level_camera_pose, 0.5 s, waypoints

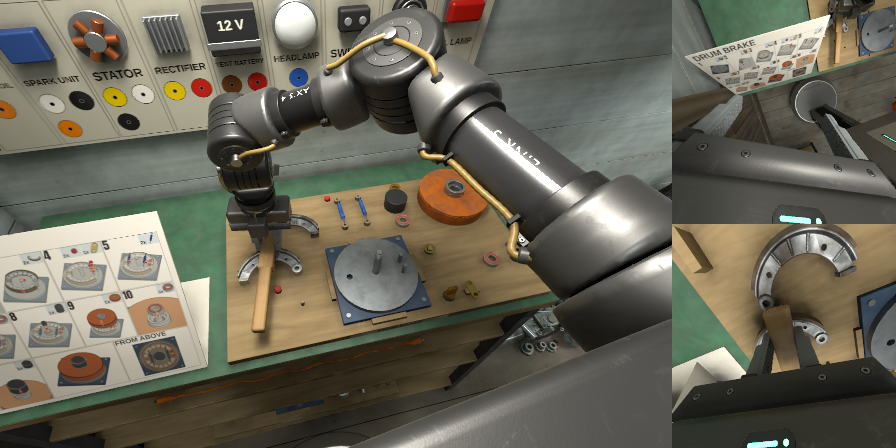R -141 553 405, 0 100 0, 100 0 4, 29. L -426 133 123, 9 97 20, 96 -4 -26, 110. Base. Head -18 50. Camera 629, 0 77 64, 100 0 0
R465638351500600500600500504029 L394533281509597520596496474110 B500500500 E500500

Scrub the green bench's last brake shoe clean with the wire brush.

R453639343500600500600500504000 L393533281509597520596496474110
